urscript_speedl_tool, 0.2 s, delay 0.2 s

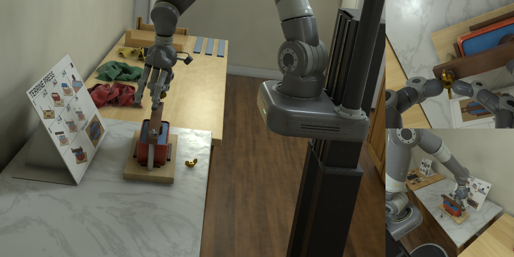R -45 639 1837, 0 100 0, -38 0 -92, 11, tips 0 -21 158, 30 94 176, 0 14 160, -30 99 175. Base. Camera 1654, 4 38 93, 99 -11 0

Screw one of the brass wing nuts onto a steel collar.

speedl(in_tool([-0.004, -0.001, 0.001, 0.00, 0.00, 1.61]), a=5)
rq_move(255)
set_thumb([0.000, 0.000, 0.000])
set_index([0.000, 0.000, 0.000])
set_middle([0.000, 0.000, 0.000])
set_ring([0.000, 0.000, 0.000])
set_base([0.000, 0.000, 0.00])
